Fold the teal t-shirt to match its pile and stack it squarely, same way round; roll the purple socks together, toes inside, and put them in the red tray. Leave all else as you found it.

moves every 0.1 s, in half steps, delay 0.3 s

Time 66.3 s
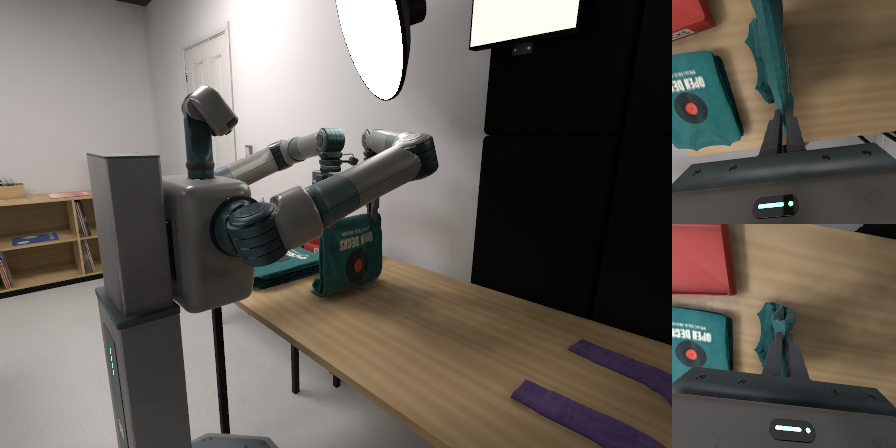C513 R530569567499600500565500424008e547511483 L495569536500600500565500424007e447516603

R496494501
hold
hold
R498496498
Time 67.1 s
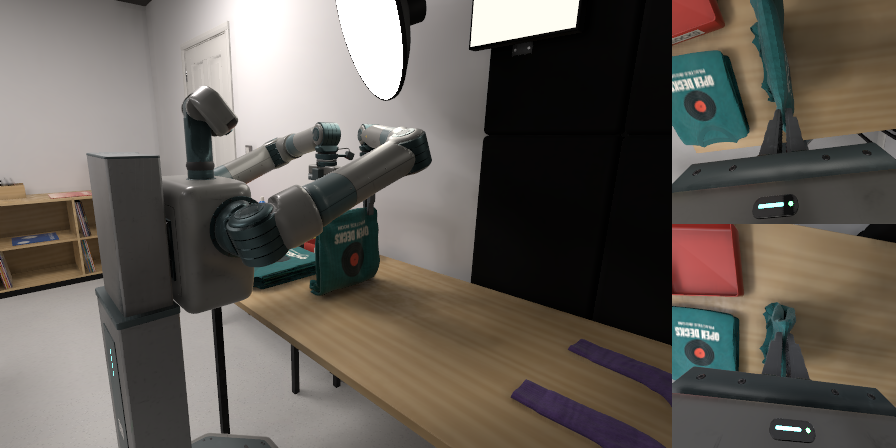C513 R528566570499600500565501424008e544508486 L492566539499600500565501424007e443514605

R500434498e497446507 L497434496e500444500
R500432498e497444507 L500432498e500444500
R500434498e497444505 L500434498e500444500
R498440498e497448507 L500442498e500448502
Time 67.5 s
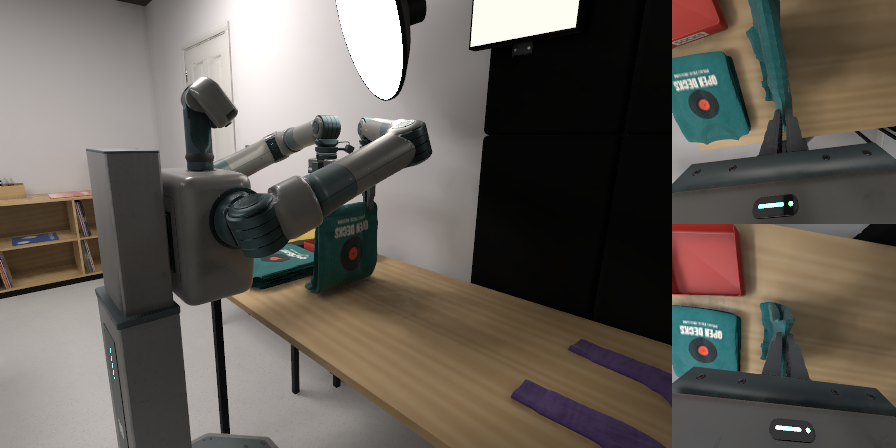C513 R528559570499600500565501424008e544503486 L492559539499600500565500424007e443509605

R498444498e499450506 L498444498e500450502
R497444496e499450506 L498444498e500450502
R497442496e499448504 L498442498e500450502
R500444498e499450504 L498444498e500450502
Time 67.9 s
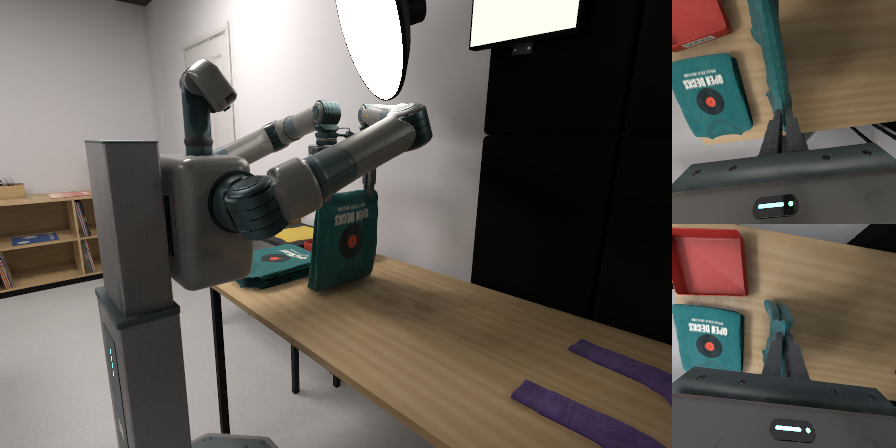C513 R528549570499600500565501424008e543493486 L492549539499600500565500424007e443499605

R500446498e499450506 L498446498e500450502
R500444498e499450506 L498444498e500450502
R498444498e499450506 L500446498e500450502
R498442498e497450507 L498444498e500450502
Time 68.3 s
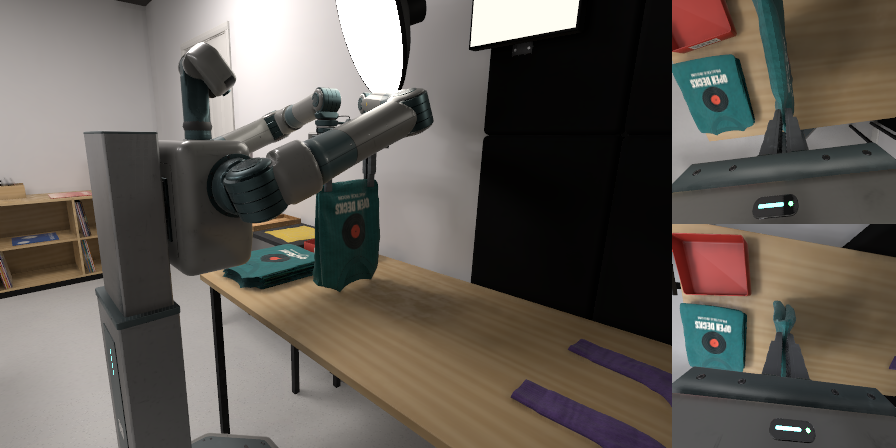C513 R528540570499600500565501424008e543484486 L492540539499600500565500424007e443490605

R498446498e499452506 L498446498e500452502
R498446498e499452506 L498446498e500452502
R498450498e499454506 L498450498e501454504
R497460496e501458506 L500460498e503462504
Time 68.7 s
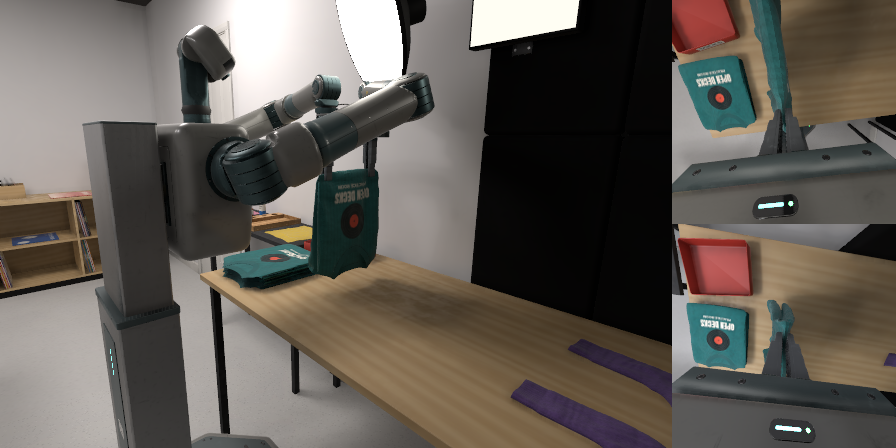C513 R528531570499600500565501424008e544476486 L492531539499600500565500424007e443481605

R497474496 L497474496e503476504
hold
R500494498
L500496498
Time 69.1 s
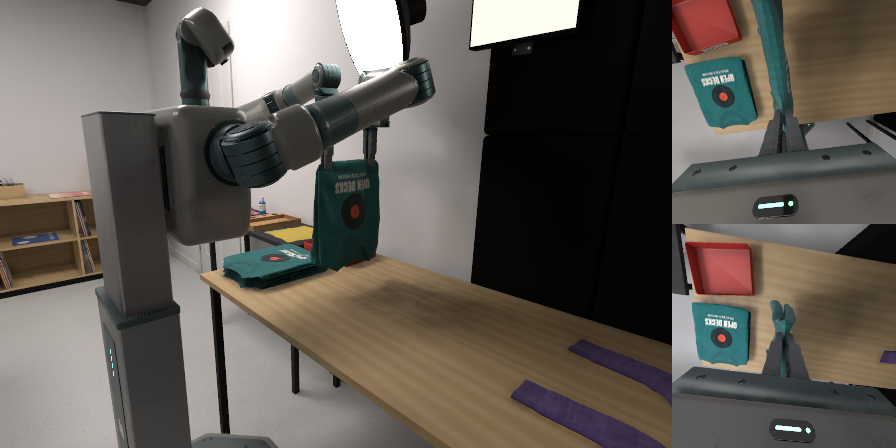C513 R528524570499600500565501424008e544467486 L492524539499600500565500424007e443473605

hold
hold
hold
hold
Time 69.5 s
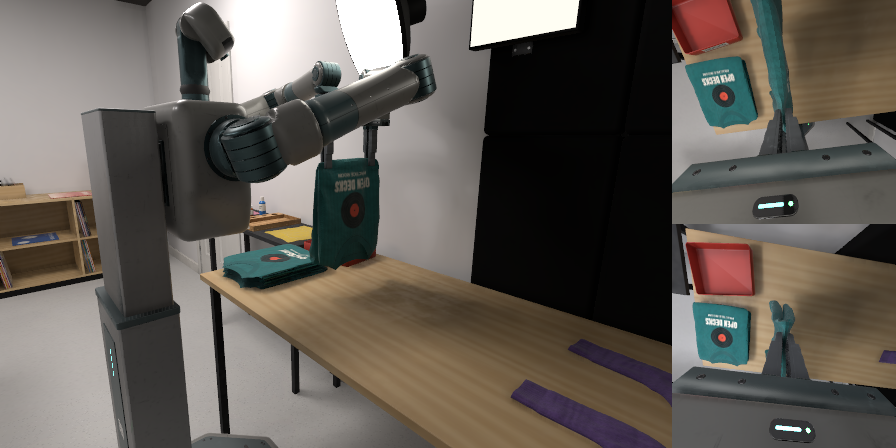C513 R528523570499600500565501424008e544466486 L492523539499600500565501424007e443471605

L498498498
hold
hold
hold
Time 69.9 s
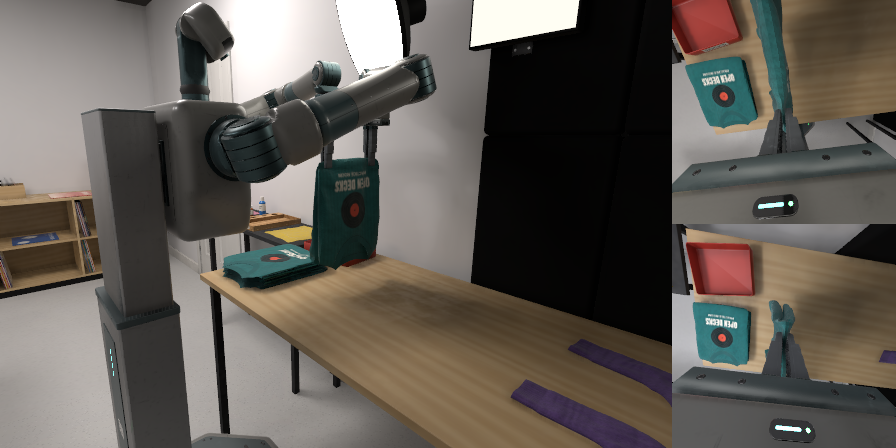C513 R528523570499600500565501424008e544465486 L492523539499600500565501424007e443471605

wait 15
R498496492500504498500 L494496499500506500500
R497494486500510498500 L490496502500510500500
R498492478500518500500 L485494505500518500500
R499490474500524500500 L479492506500524498500
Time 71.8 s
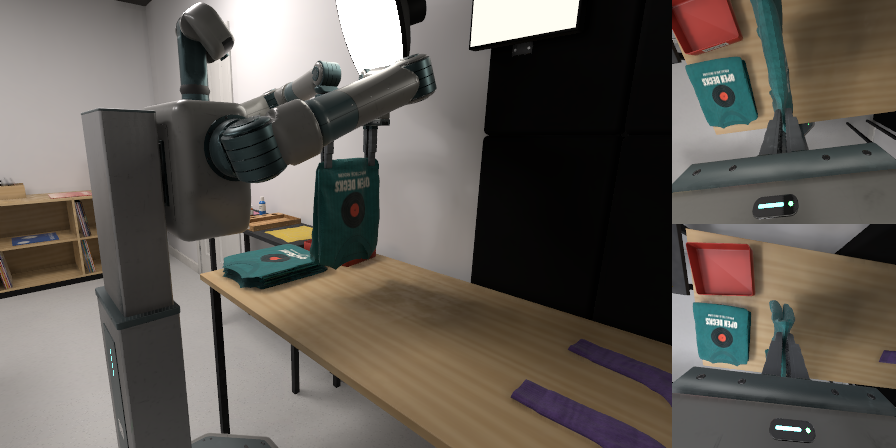C513 R528523570499600500565501424008e544465486 L492523539499600500565501424007e443471605

R500490469500528500500 L477490509500530498500e476492513
R501490467500530500500 L475490509500530500500e470480512
R499490465498532500500 L474488512500530500500e472484512
R499490465498532500500 L475490509500530500500e478496513
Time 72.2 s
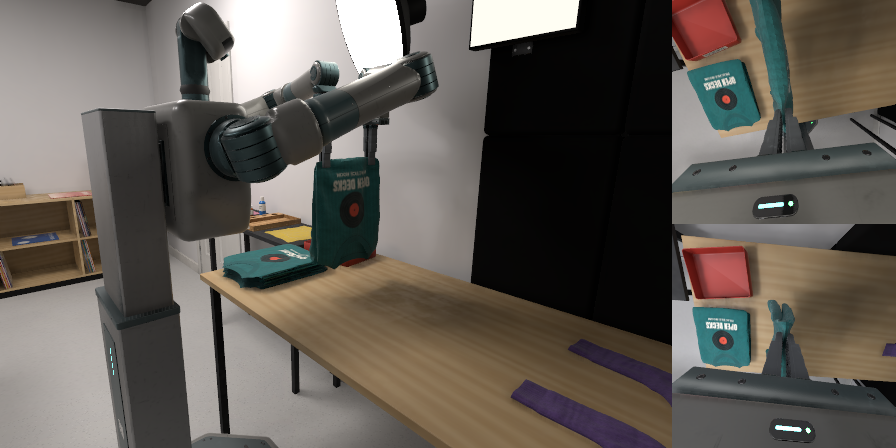C513 R528523567500600500559500419008e545464484 L491523540500600500559500419007e442472606

R499488465500532500500 L476490511500532500500
R497490466500530500500 L473492510500532500500
R489492466500530500500 L469492510500532500500
R480492463500532500500 L465492509500532500500
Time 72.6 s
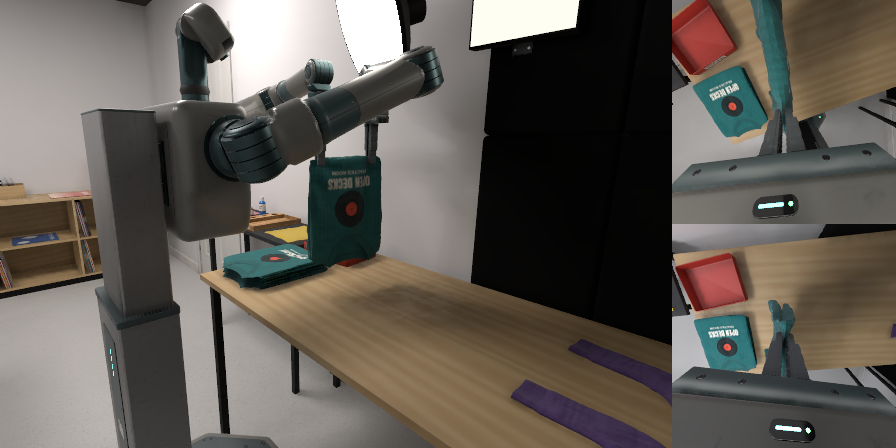C513 R528521562500600500544500410008e546462479 L487521542500600500544500410007e437469608

R472492461500532500500 L462494512500532500500
R468494462500532500500 L460494512500532500500e469498517
R466494462500530500500 L462494512500532500500e460484516
R466494462500530500500 L462494512500530502500e462484514
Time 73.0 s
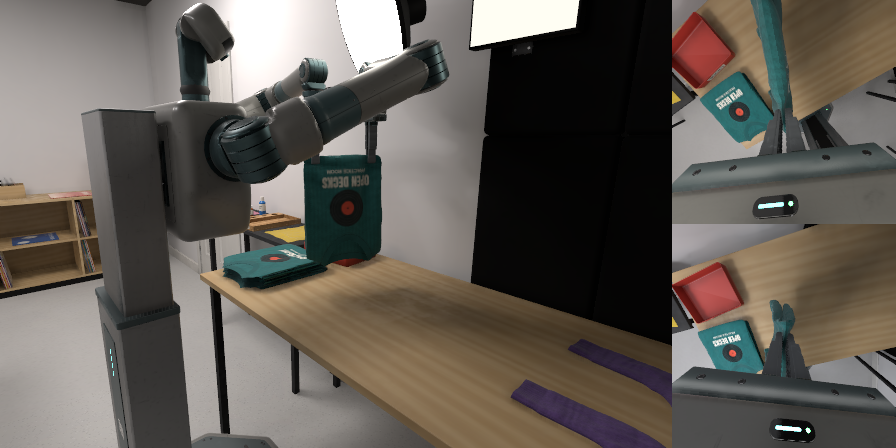C513 R527520557500600500528500404008e548460474 L483520544500600500528500404007e434470611

R468494462500530500500 L461494510500530502500
R468494462498532500500 L461496510500530500500
R466496462498532500500 L464496512500532500500
R463496461500532500500 L464496512500532500500
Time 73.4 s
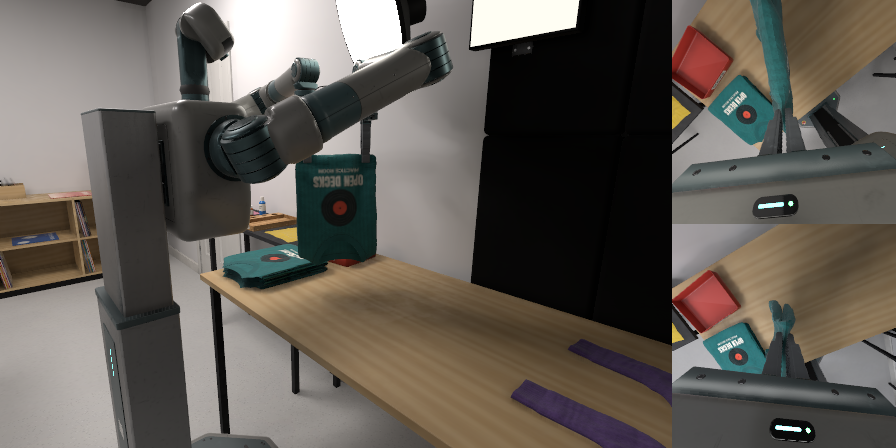C513 R522520551501600500511500401008e548457470 L477520546500600500510500401007e428469614

R459496461500532500500e496478478 L466498511500532500500
R457498460500532500500e494476479 L467498509502532500500
R455498460500530502500e492476481 L467498509502530500500e472500512
R455498460500530502500 L467498509502530500500e465488509
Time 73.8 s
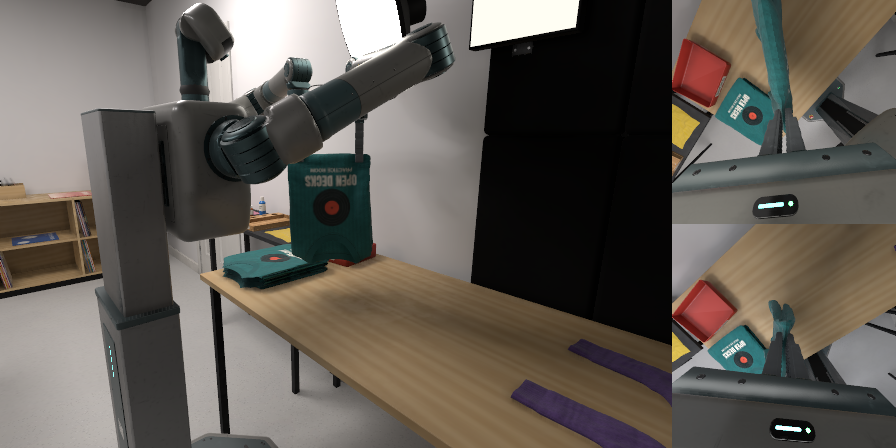C513 R517519545501600500493500400008e548454466 L471519548500600499493499400007e424470616

R455496460500530502500 L469498508500532500500e465490509
R455498458500532500500 L469498508500532502500
R455498460500532500500 L469498506500532502500
R455498460500532500500 L469498508500530500500
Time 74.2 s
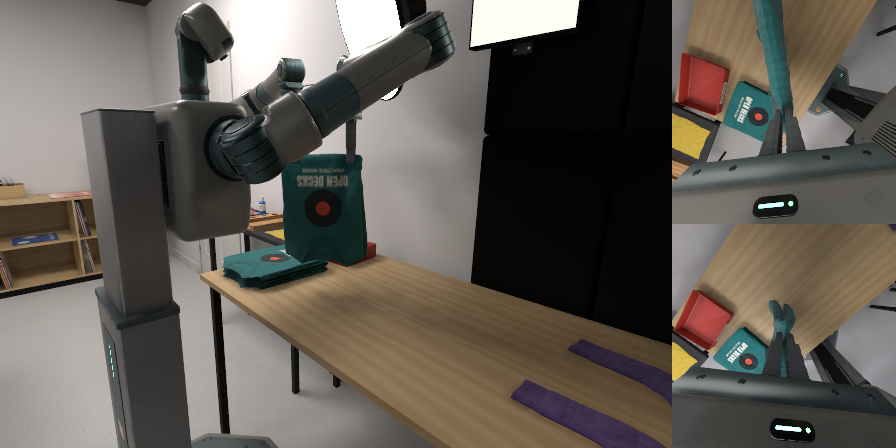C513 R510519539501600500476500403008e547450462 L466519550501600500476500403007e419470618

R451498459498532500500 L469498506500530500500
R447498460500530500500 L470498502500532500500
R442498459500530500500 L469498500500532500500
R441498459500530500500e478468490 L469498498500532500500
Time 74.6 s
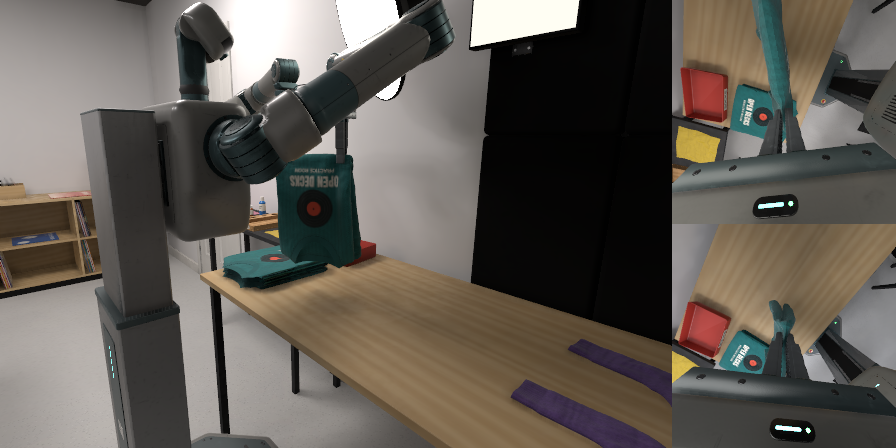C513 R503519533501600500459500409008e545445459 L461519552500600500459500409007e415470620

R441498459500532502500e474466491 L471498498500530500500
R439498460500532502500 L471498498500532500500e479500506
R439498460500532502500 L471498500500532502500e470486504
R441498459500530500500 L471498500500530500500
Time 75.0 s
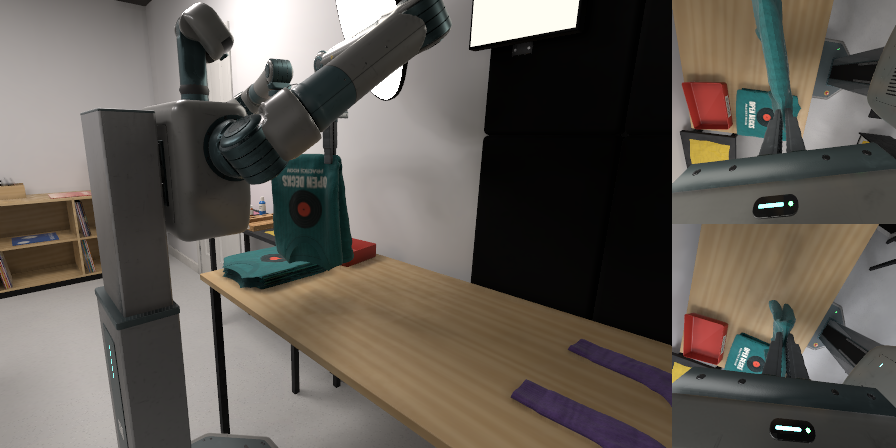C513 R494519526501600500445501417008e542441457 L456519552500600500444500417007e412472621

R450498465500526500500 L475498497500526500500
R459498472498520500500 L479498498502520500500
R476498482498514502500 L487498499500514500500
R487500488
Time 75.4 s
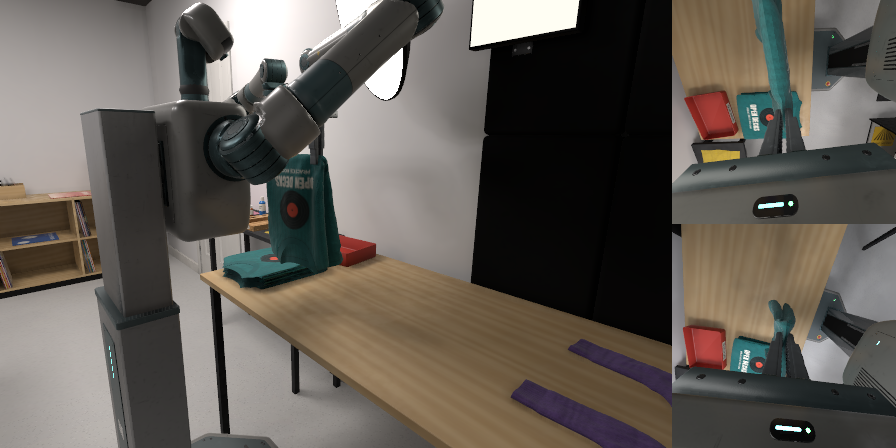C513 R485519520501600500431501428008e536434455 L452519552500600499430500428007e408471622

hold
hold
hold
L497498496502500500500
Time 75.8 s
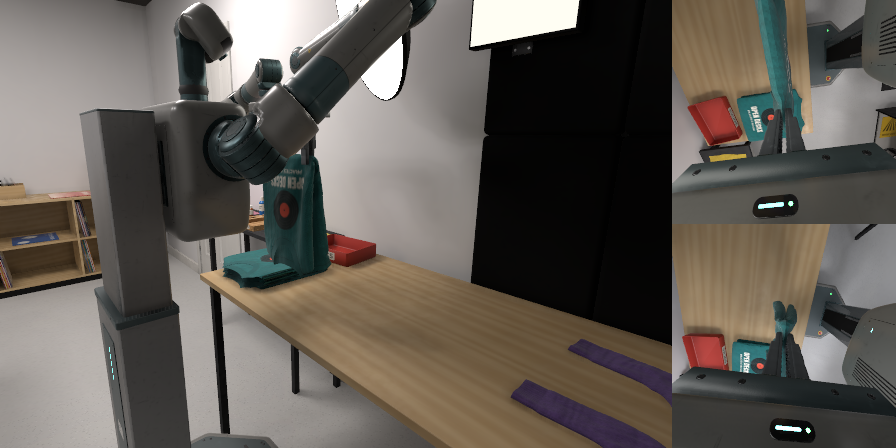C513 R480519517500600499424500434008e534431455 L449519553500600499424500435007e407472623

hold
hold
R499498496
hold
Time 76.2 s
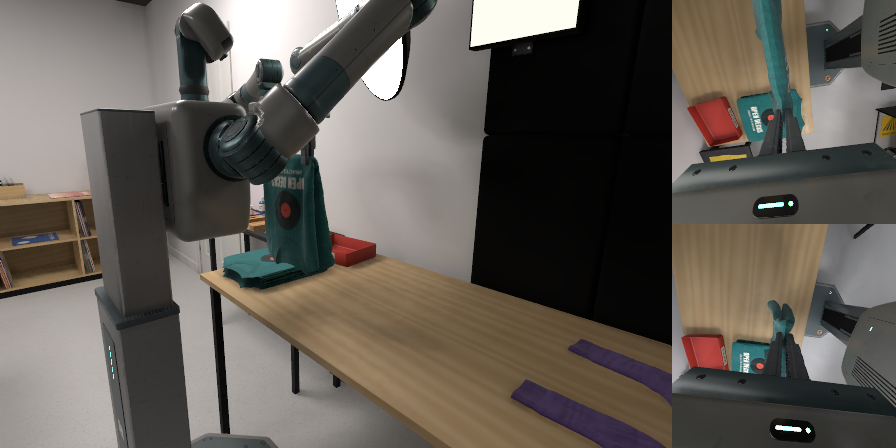C513 R480519517500600499424499435008e534431455 L449519553500600499424500435007e407472623

R499498496
hold
hold
hold
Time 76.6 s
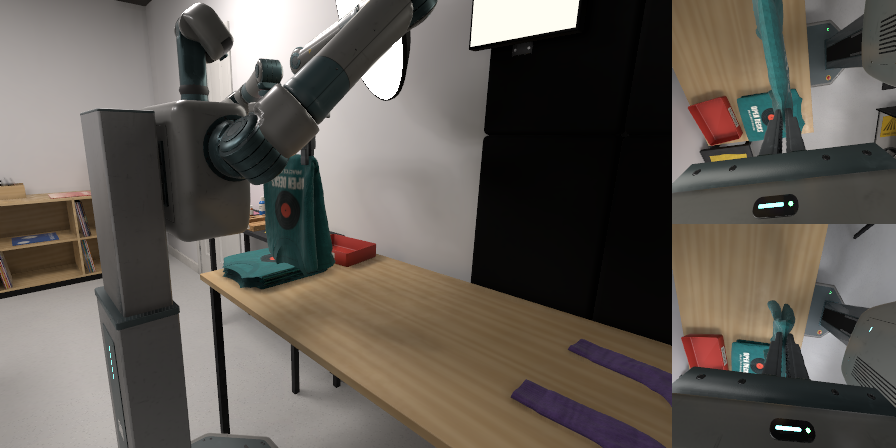C513 R480519517500600499424499435008e534431455 L449519553500600500424500435007e407471623

B498504500
B494512500
B489523500
B484534500
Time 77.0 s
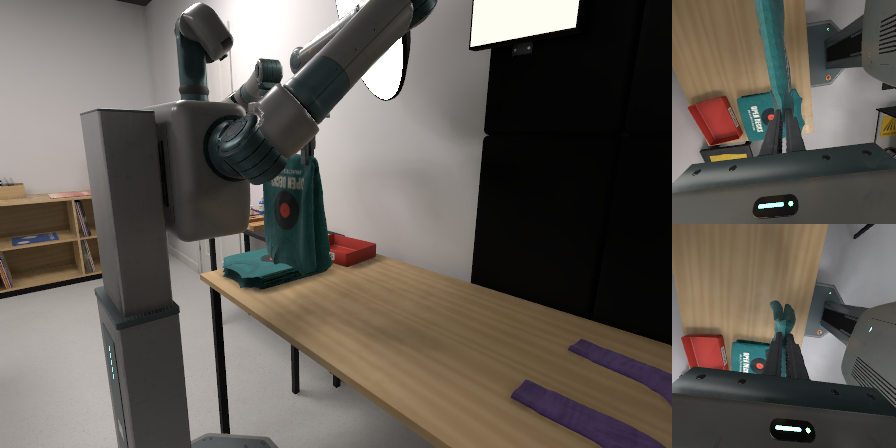C513 R480519516500600499424499435008e534431455 L449519552500600500424500435007e407471623

B479543500
B476549500
B474554500
B473557500
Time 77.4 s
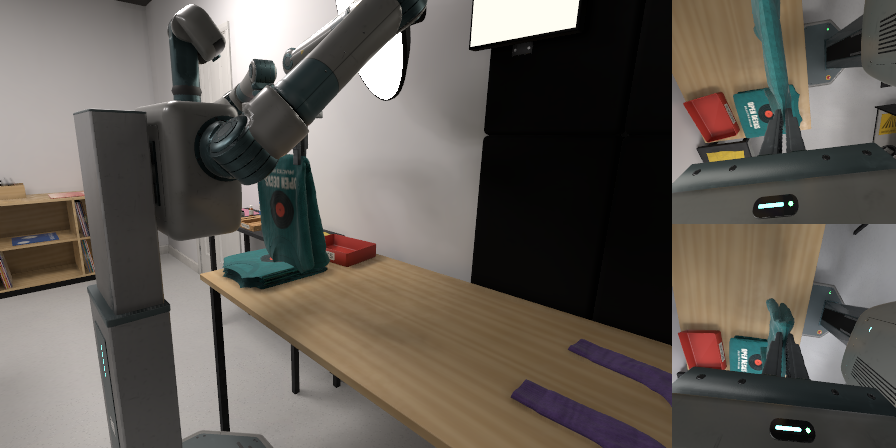C513 R472519520499600500424499435008e524431459 L441519556500600500424500435007e397471627

B473557499
B474554499
B475550500
B478544501
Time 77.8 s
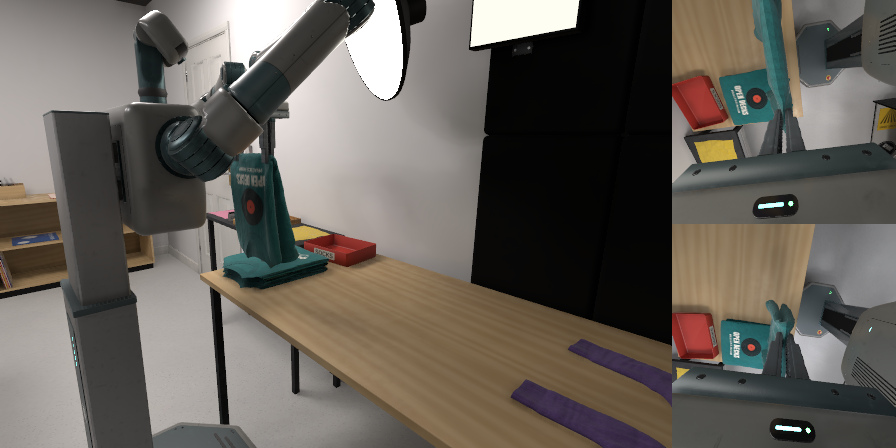C513 R446519531500600499424500435008e501431469 L416519567500600500424500435007e374471637

B482537500
B487527500
B492516500
B497506500
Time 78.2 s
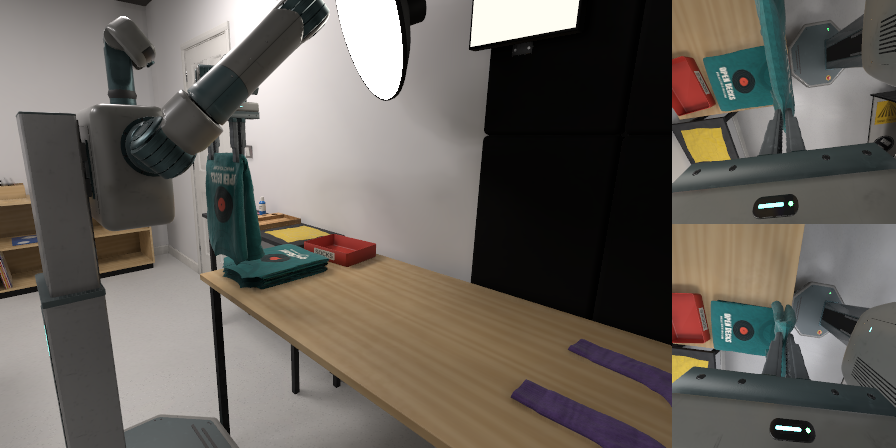C513 R423519541500600499424500435008e478431479 L392519577501600500424500435007e351471647

hold
hold
hold
hold
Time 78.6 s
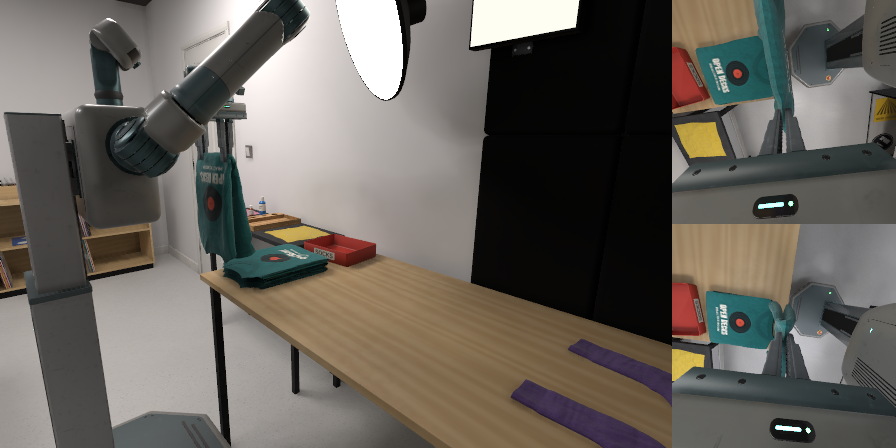C513 R415519545500600499424500435008e470432482 L384519581501600500424500435007e343471650

hold
hold
hold
hold
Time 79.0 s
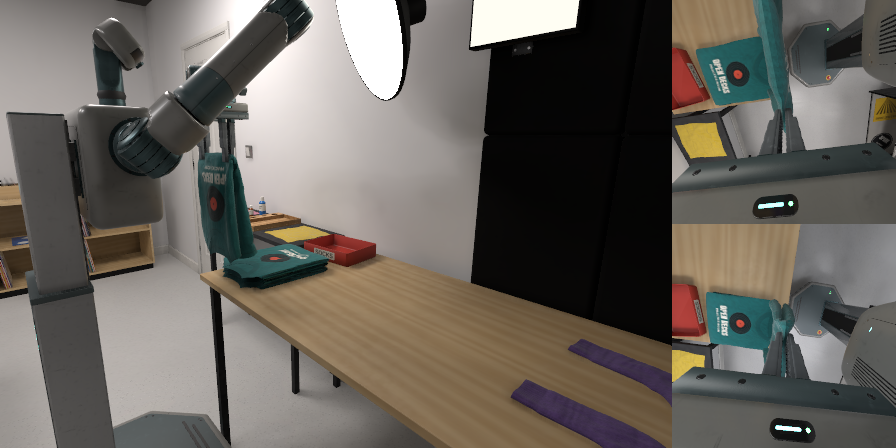C513 R416519544500600499424499435008e470431483 L385519580500600500424500435007e343471651

hold
hold
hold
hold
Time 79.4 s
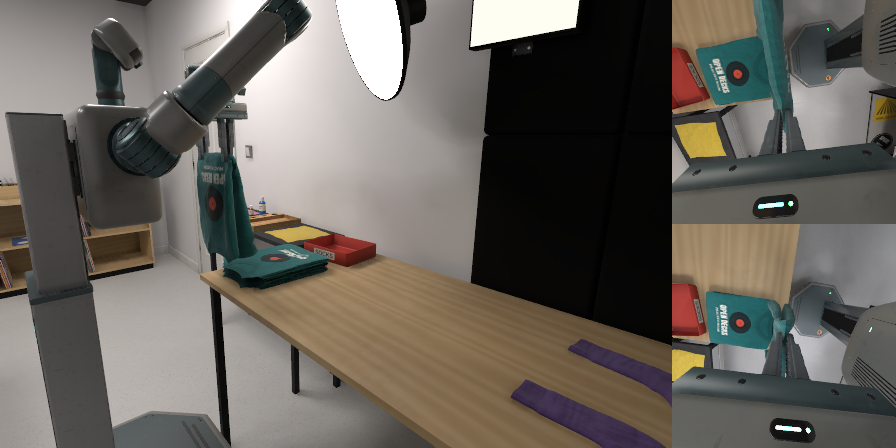C513 R415519544500600499424499435008e470431483 L385519580500600500424500435007e343471651

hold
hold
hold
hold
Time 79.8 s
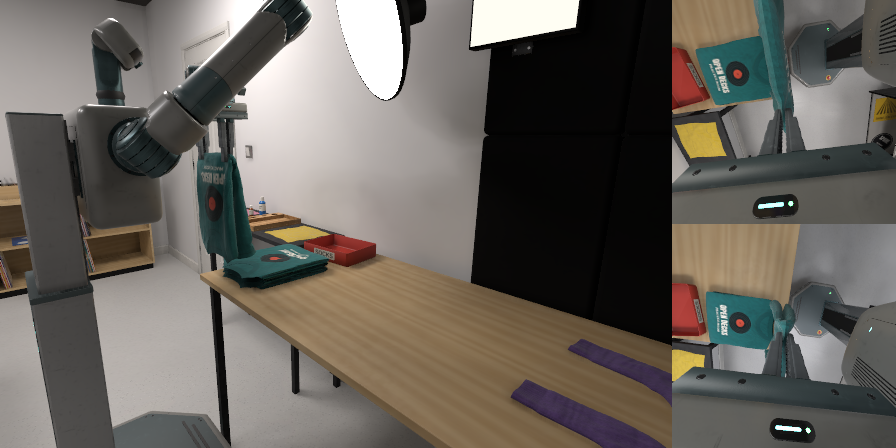C513 R415519544500600499424499435008e470431483 L385519580500600500424500435007e343471651

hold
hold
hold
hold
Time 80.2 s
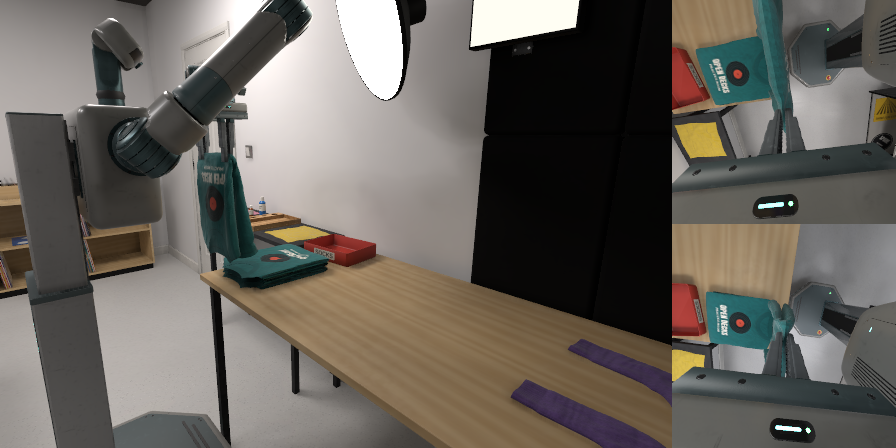C513 R416519544500600499424499435008e470431483 L385519580500600500424500435007e343471651

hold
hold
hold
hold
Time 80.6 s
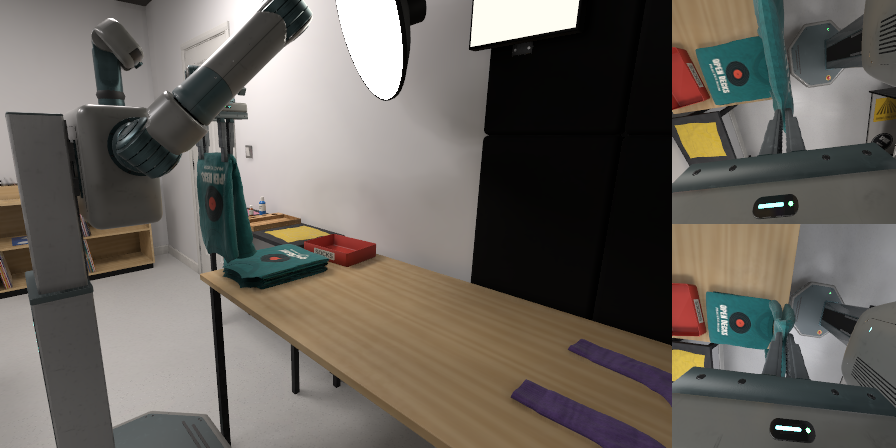C513 R415519544500600499424499435008e470431483 L385519580500600500424500435007e343471651

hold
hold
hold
R500510498 L499510496
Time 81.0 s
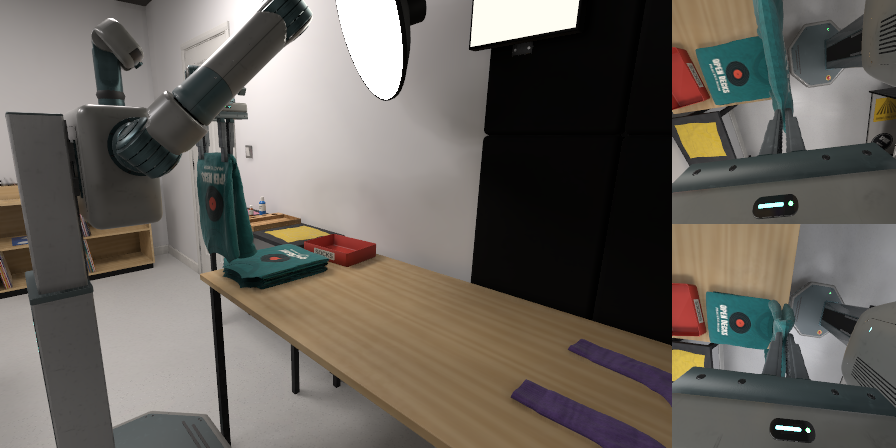C513 R415519544500600499424499435008e470431483 L385519580500600500424500435007e343471651

R500522498 L499522496
R500542498 L499542496
R502556498 L502554498
R504564501502500500500 L504564499
R507566503e513524526 L507566503
R514566509 L514564509
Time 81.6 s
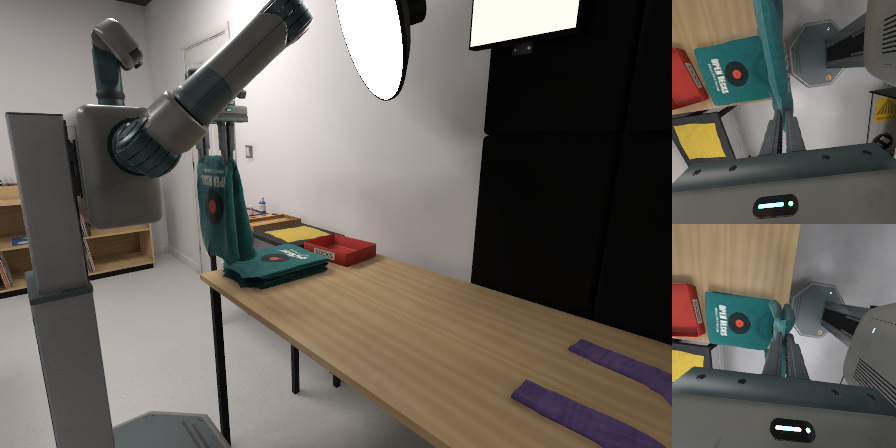C513 R415522544500600499424499435008e470432484 L385522580500600500424500435007e343473651

R521562514 L520562516
R527558521 L527558521
R532554526 L532554526
R537550529500502502500 L537548529500500502500
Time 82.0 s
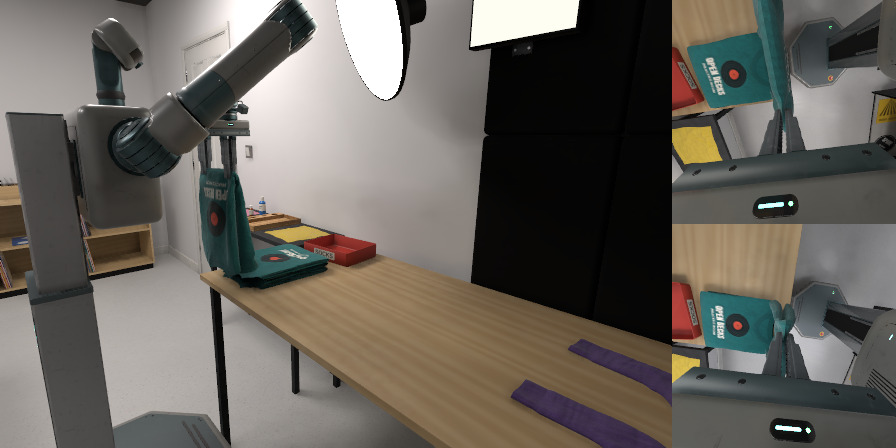C513 R417533545500600500424500435008e472436489 L386533581500600500424500435007e345481653

R539544533498502502500 L539544533
R544540534e524542519 L542542534498500502500
R544540534498500502500e522540518 L542540534498502502500
R544538534498500502500 L542540534496502503500
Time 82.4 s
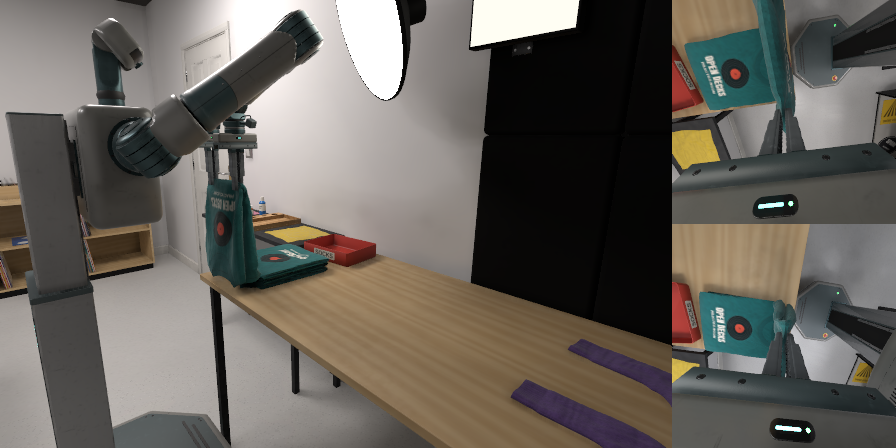C513 R422543550500600500424499435008e476443493 L391543585500600500424499435007e345489654

R542540534498500502500 L542538536498500502500
R544538534496500503500 L542538536498500502500
R544540536 L542540534498500502500
R542540536496500503500 L544540534498500502500
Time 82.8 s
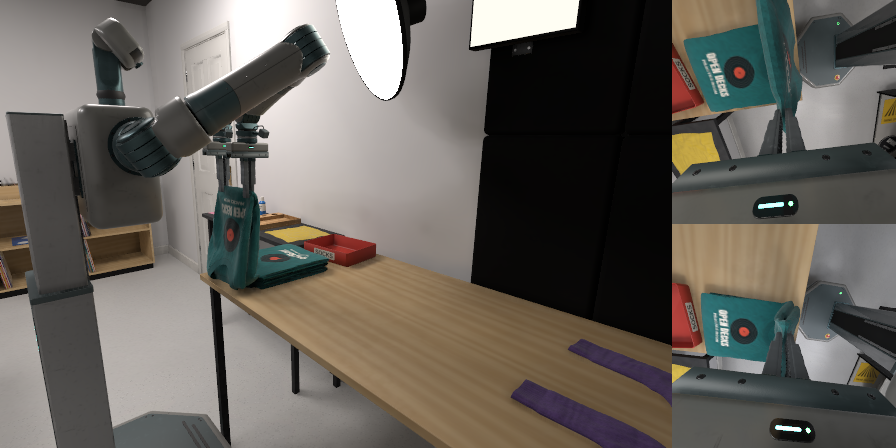C513 R429550556498600498424497435008e480449496 L398550591497600498424497435007e346496655

R542542534497502505500 L542542534497500505500
R541542532497502505500 L542542534
R541542532497502505500e514546520 L541542532496502503500
R541542532e511544522 L541542532496502503500
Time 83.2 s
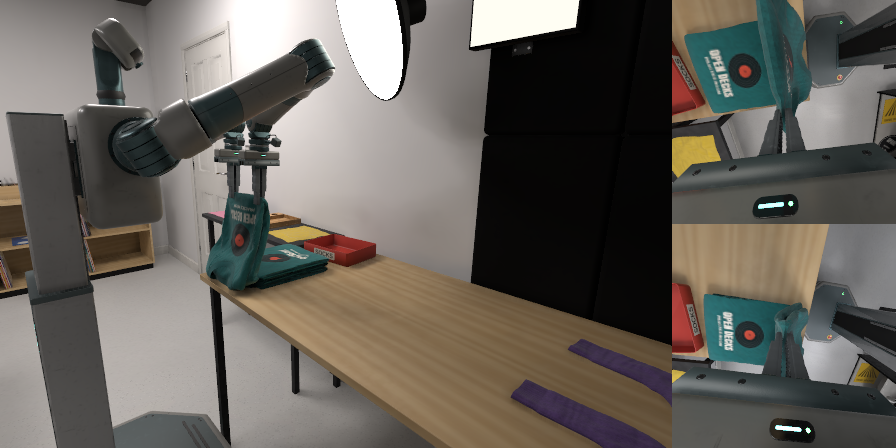C513 R436556562496600496424494435008e483457499 L405556597496600496424494435007e346502656

R541542532499500504500e509544523 L539542533496500503500
R541542532497500505500 L540542535497500505500
R542542534 L540542535
R540542535496500503500 L542542534497500505500
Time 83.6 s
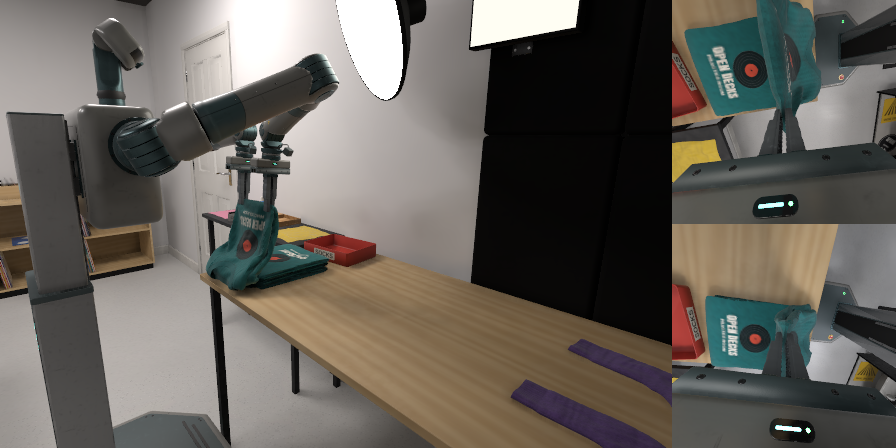C513 R443564568493600494424491435008e485464503 L412563603493600494424491435007e348507655

R540542535496500503500 L539542533e523520491
R541542532497500505500 L539542533496500503500e523516491
R541542532 L539542533496502503500e528520488
R541544532497500505500 L541542532497502505500e528520488
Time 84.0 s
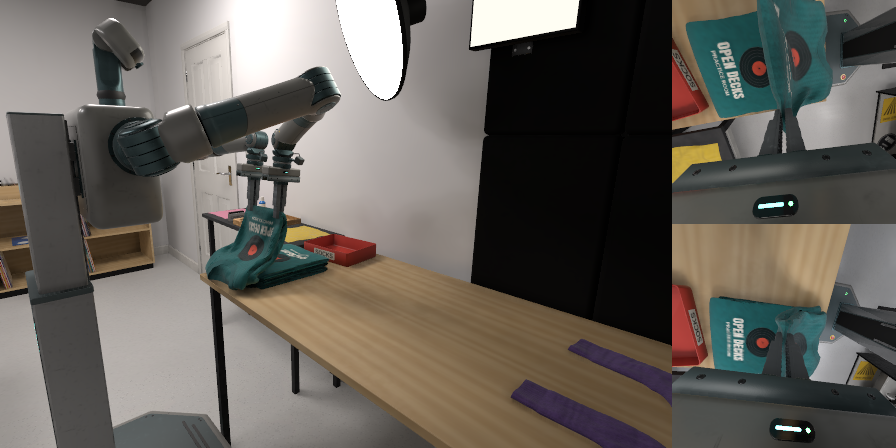C513 R450571574490599492425487435008e487471506 L419571609490599492425487435007e351512654

R541544532 L541542532497502505500e534524485
R541544532496502503500 L540542535
R539542533496502503500 L540542535498500502500
R539542533497502505500 L539544533496500503500
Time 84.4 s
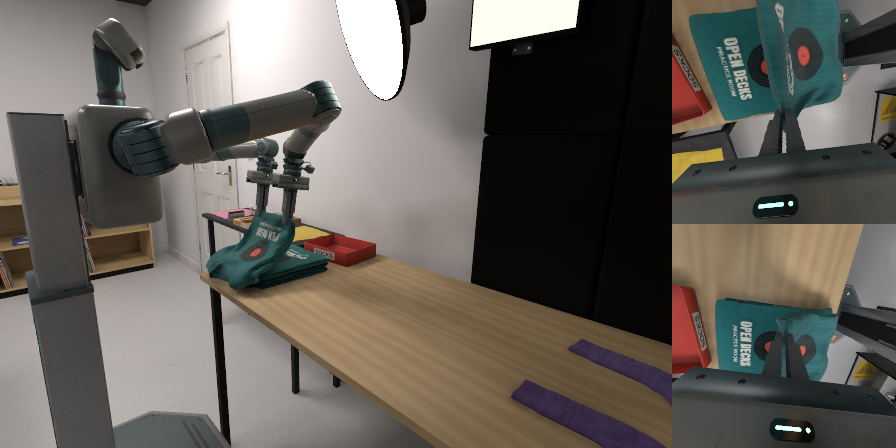C513 R456578579488599490425484435008e487479510 L426578615488599490425484436007e355514652

R537544533 L539544533497500505500
R539544533497500505500 L539544533
R539544533 L539544533499500504500
R539544533496500503500 L539544533496500503500
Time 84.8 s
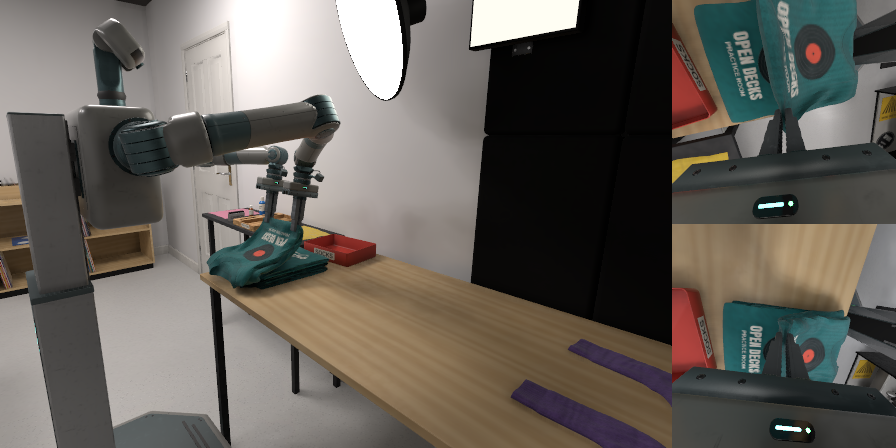C513 R463585585485598487425481436008e486487515 L432585621485598488425481436007e360518650

R541544530496500503500 L539544533496500503500
R539544533496500503500 L539544533496500503500
R541544532497500505500 L539544533497500505500
R539544533 L539544533
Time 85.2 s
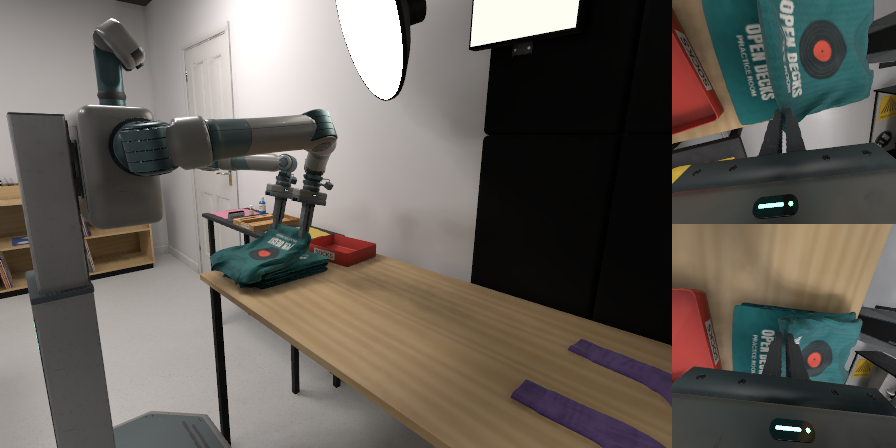C513 R470593591483597485426477437008e484496521 L439593626483597486426477437007e366522647

R539542531498500502500 L539540533498500502500
R534534528498500502500 L534534528
R527526521 L527526521500502502500
R515516511 L515514513
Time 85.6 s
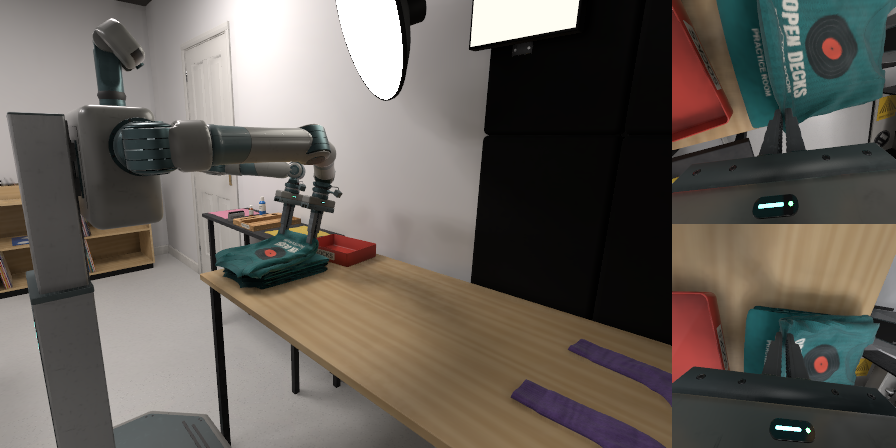C513 R477600597480597483427474437008e480506528 L446601632480596483427474437007e374526641

R507506503
L500500500500500500500
hold
hold
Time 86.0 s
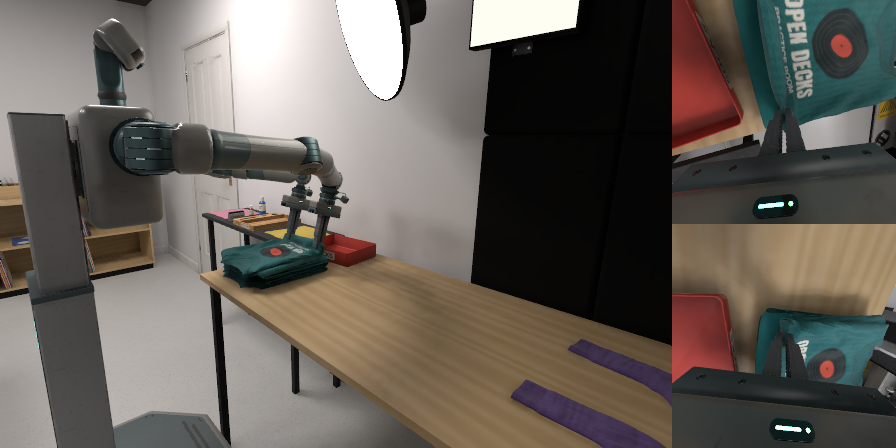C513 R482606601479596482427472437008e474514534 L451606637479596482427472438007e381528636

hold
L500498498
hold
hold
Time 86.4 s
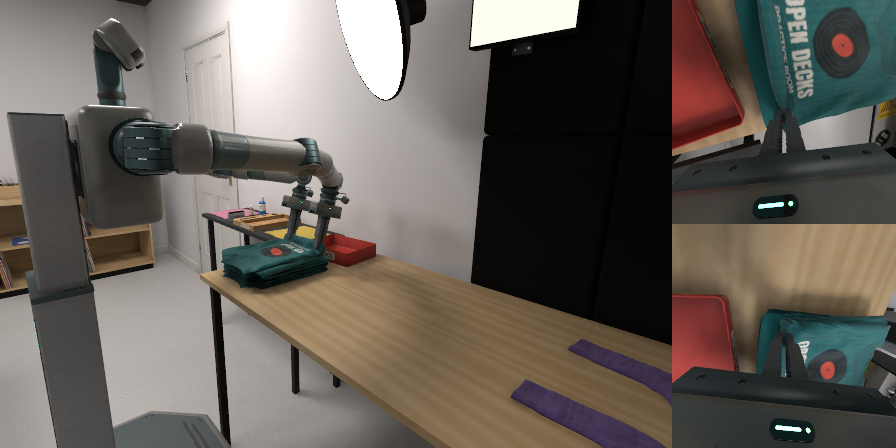C513 R482606601479596482427473437008e474514534 L451606637479596482427472437007e382528636

hold
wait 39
R500504502 L500502502
R505508505498500500500 L505508505
R506514509496500501500 L508514509498500500500
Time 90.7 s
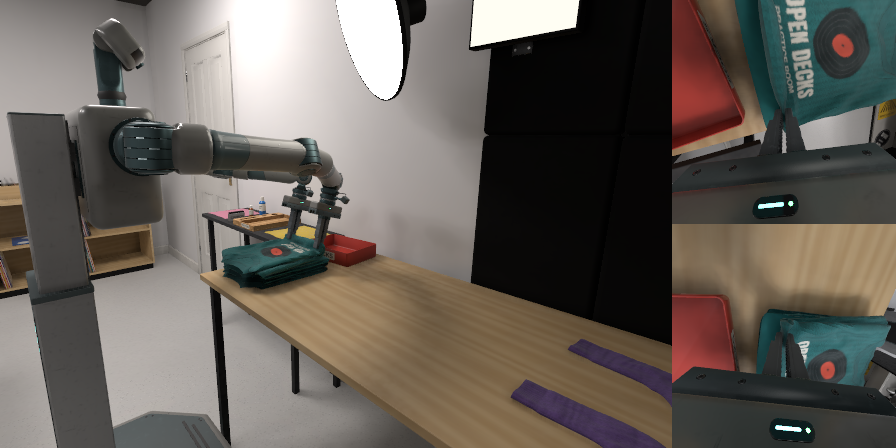C513 R482606601479596483427473437008e474514534 L451606637479596482427472437007e382528635

R508516511 L506516511496500503500
R506518509496500503500 L506516511
R503514505496500503500 L504514507498500502500
R498510500
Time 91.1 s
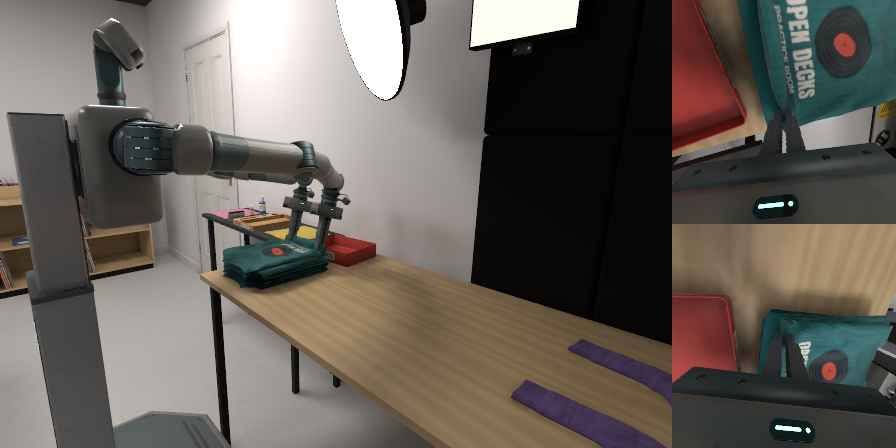C513 R483608603479596481427472437008e471517537 L452608638479596481427472438007e383529634

hold
hold
hold
L500498498
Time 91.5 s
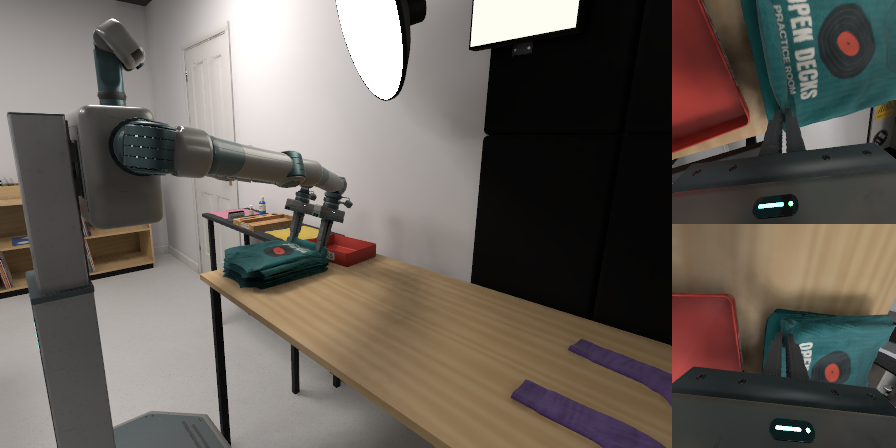C513 R484610605477595480428469438008e461524544 L453610640477595480428470438007e387530631

hold
hold
L498498498
hold
